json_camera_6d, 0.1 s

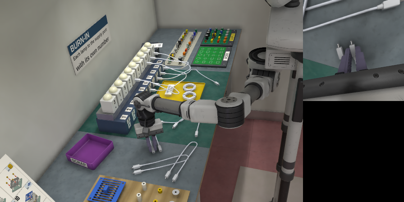R 4 199 1343, 17 90 41, -97 22 -10, 11. Base. Camera 926, -13 -82 -56
{"arm": {"position": [0.004, 0.199, 1.343], "rotation": [0.181, 0.379, -0.908, -0.969, 0.224, -0.100], "gripper": 0.011}, "base": [0.000, 0.000, 0.000]}

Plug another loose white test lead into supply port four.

{"arm": {"position": [0.001, 0.187, 1.337], "rotation": [0.156, 0.384, -0.910, -0.974, 0.211, -0.078], "gripper": 0.000}, "base": [0.000, 0.000, 0.000]}
